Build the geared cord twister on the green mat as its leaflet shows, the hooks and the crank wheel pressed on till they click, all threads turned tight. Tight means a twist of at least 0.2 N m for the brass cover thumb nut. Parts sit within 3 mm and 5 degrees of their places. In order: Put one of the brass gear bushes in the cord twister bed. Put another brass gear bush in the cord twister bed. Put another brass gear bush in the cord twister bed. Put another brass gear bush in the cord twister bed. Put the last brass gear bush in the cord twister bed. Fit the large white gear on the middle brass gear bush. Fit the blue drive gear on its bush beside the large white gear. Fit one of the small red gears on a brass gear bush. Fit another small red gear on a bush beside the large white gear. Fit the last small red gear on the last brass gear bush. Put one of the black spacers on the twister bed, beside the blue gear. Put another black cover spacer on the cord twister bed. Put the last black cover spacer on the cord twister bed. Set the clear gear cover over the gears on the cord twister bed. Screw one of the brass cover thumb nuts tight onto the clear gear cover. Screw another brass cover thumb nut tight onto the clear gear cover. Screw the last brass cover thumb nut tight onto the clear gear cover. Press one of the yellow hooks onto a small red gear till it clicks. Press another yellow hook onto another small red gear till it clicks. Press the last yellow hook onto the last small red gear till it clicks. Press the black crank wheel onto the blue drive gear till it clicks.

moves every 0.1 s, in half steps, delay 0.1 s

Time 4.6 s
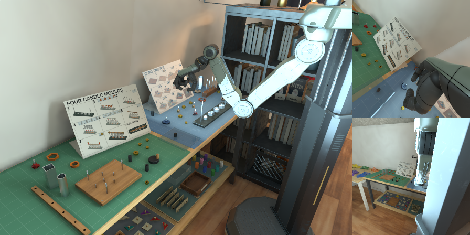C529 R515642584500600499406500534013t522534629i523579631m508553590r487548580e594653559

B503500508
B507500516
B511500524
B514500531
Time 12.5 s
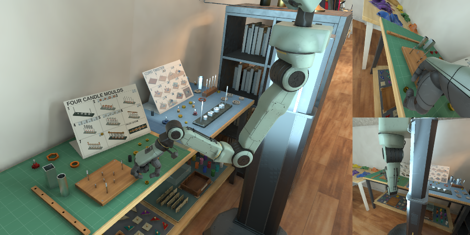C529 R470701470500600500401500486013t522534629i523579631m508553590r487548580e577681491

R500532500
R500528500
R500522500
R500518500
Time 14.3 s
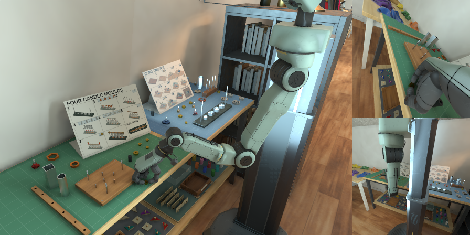C529 R470710471499600500401499486005t522538628i524572630m508553589r487548580e580682492

Rm500500496r500500496
R501498498t501506498i501495499m500500496r500500497
R501494498m500500496r500500497
R500486500t500505499m500500496r500500497
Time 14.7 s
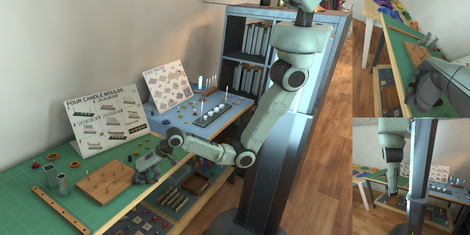C529 R470710471499600500401499486003t523539628i525571630m508552584r487549574e580682491

R498474501500504500500t500502500i500497499m500500496r500501497
R492460500500508500500i500498499r500501497
R480458496500516500500m500501498r500502498
R466466494500526500500m500501500r500501500
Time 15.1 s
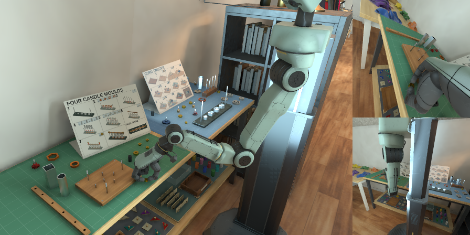C529 R470704471499600500401499489003t522539628i524571630m508552579r487549571e578681491

R459476492501534498500
R455480491501536498500t501503499i501497499
R454482493502536501500t501504498i501496498m500501499r500501499
R454484493502536501500m500501498r499501498
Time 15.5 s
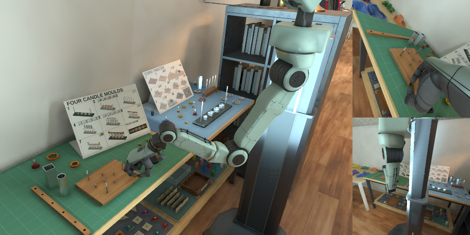C529 R461698469500600499401500513004t522539628i524571630m508553579r487550570e568676487

R454486493499534502500t500505498i500495498m500501498
R454486493499534502500t501506497i501494497m500500498r500500498
R454486493500536500500
R452486492502536501500t500507497i501493497
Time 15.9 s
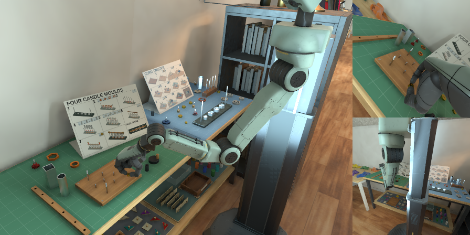C529 R450695468500600499408500540004t523539628i524571630m508554577r486551568e557669481

R452490492502534501500
R453494490500534500500
R460504493499530502500
R472518496501518502500
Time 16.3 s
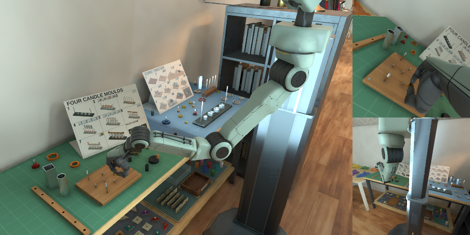C529 R440693466501600499423501563003t522539628i524571631m508554576r486551567e545658475

R486520498502508501500
R496510501
R500502500499500502500
hold
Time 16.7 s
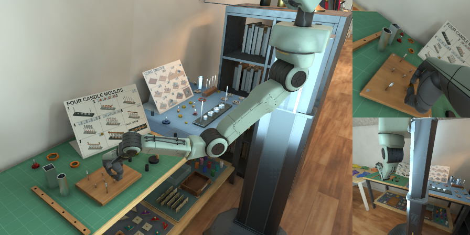C529 R436696465500600500429500570003t522539628i524571631m508554576r486551567e541654473

hold
R501502498505500504500
R502506499510500509500
R502508499512500510500
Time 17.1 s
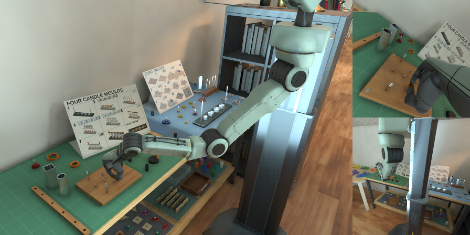C529 R436697465499600501429498570003t522539628i524571631m508554576r486551567e542655473

R502508499512500510500
R502508499
R500508500
R500508500502500501500
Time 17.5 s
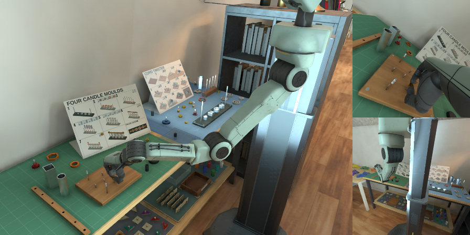C529 R436698465492599509429489570003t522539628i524571631m508554576r486551567e545657472

R500508500
R501508498
R500508500
R502514501
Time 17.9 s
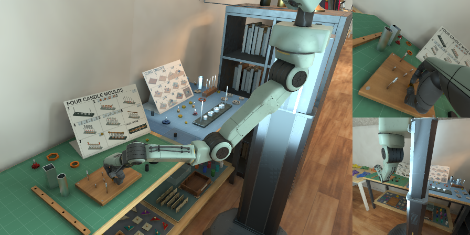C529 R436700465492599509429488570003t522539628i524571631m508554576r486551567e545657471

R502520499
R501518498
R500512500
Rt501506498
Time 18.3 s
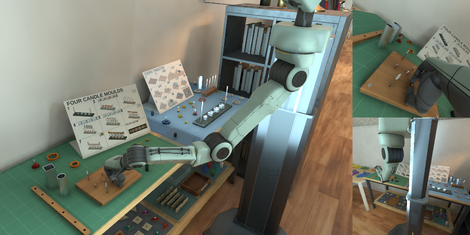C529 R436704465492599509429488570003t522539628i524571631m508554576r486551567e545658471

hold
hold
Rt501505498i501495497
Rt500502499i500498499
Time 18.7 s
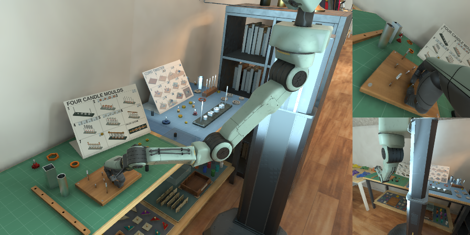C529 R436704465492599509429488570004t522539629i524570630m508554576r486551567e546658472

Rt500500499i500501500
Rt500499500
Ri500501500
Rt500498500i500502500
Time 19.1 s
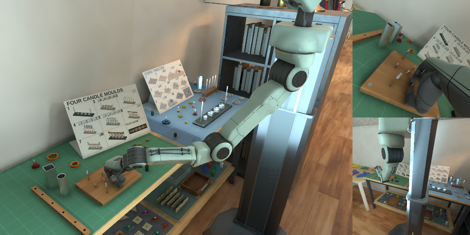C529 R436704465492599509429488570005t522539628i524571630m508554576r486551567e546658472

Rt500496500i499504500
Rt500493500i499507500m500499504r500499503
Rt500496500m500500507r500498507
Rt500499500m500500507r500497508
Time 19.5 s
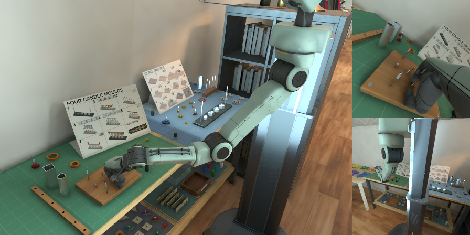C529 R436705465492599509429488570011t522534628i524576630m508553577r487551568e546658472

R500496500m500500507r500499507
R500480500m500499506r500500505
R503460503m500499505
R509444519498496499500r500500502
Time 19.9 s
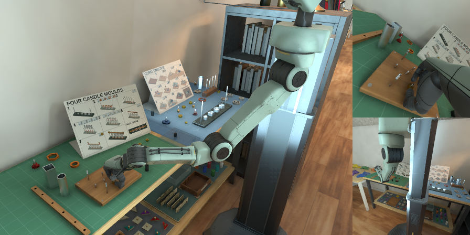C529 R436703465492599509429488570013t522533628i523579630m508553587r487549578e545658472

R517436542499492498500
R525446566499486498500
R532464582497482497500
R536482592497482495500
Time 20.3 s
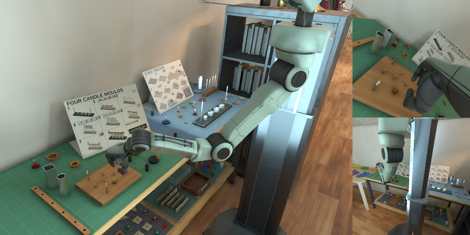C529 R439690474492599508425489565013t522533628i523579630m508552589r487549579e548662477

R535492594497482495500
R536500592497482497500
R536504592497482497500
R536506592499482496500
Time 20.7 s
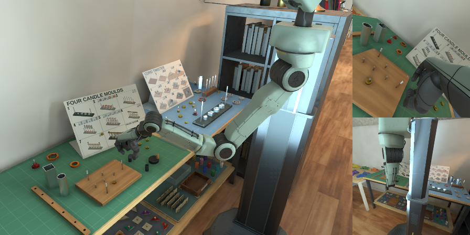C529 R447688494494600504416493554013t522533628i523579630m508552589r487549579e556670489

R536506592499482496500
R536506592497482495500
R536506592497484495500
R536510592499484496500
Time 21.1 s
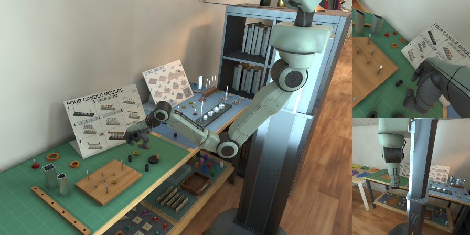C529 R456689515496600502409496541013t522533628i523579630m508552589r487549579e562674500

R534516589499482498500
R530530575499484498500
R522542559499488498500
R513544535499492498500
